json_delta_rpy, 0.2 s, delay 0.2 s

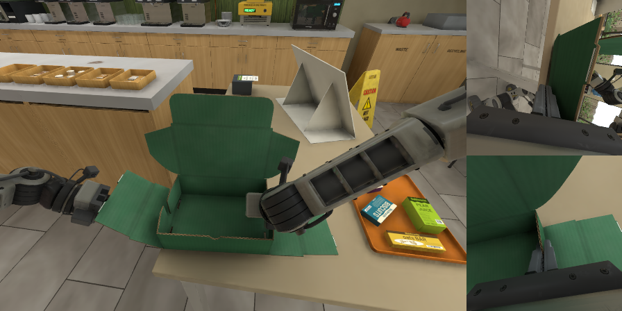R 432 -83 819, 60 -1 -80, -4 -100 -2, 3. L 400 237 823, 4 -83 -56, -14 -56 82, 1. Base. Head 0 40. Camera 124 1 1241, 77 0 -64, 0 -100 0

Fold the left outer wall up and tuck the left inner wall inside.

{"right": {"grip": 0.00}, "left": {"position": {"x": -2.4, "y": -21.7, "z": 19.4}, "rotation": {"roll": 3.5, "pitch": 0.0, "yaw": 0.7}, "grip": 0.62}}
